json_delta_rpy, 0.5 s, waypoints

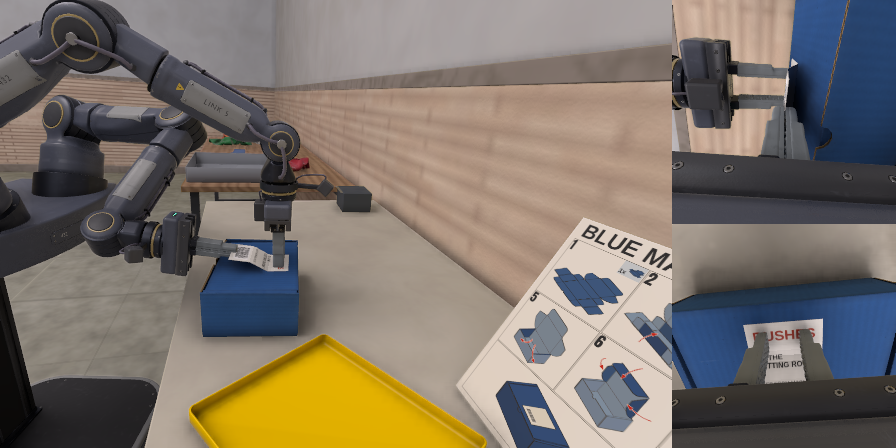R 631 -155 97, 1 0 -100, 7 -100 0, 30. L 539 -159 108, 99 7 -13, -13 -1 -99, 0. Base. Camera 701 -827 397, 5 95 -32, 100 -4 6

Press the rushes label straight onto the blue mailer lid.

{"right": {"position": {"x": -1.0, "y": -0.8, "z": -9.9}, "rotation": {"roll": 0.0, "pitch": 0.6, "yaw": 0.0}}, "left": {"position": {"x": -9.0, "y": -1.0, "z": 2.2}, "rotation": {"roll": 0.0, "pitch": -0.1, "yaw": 0.0}, "grip": 0.13}}
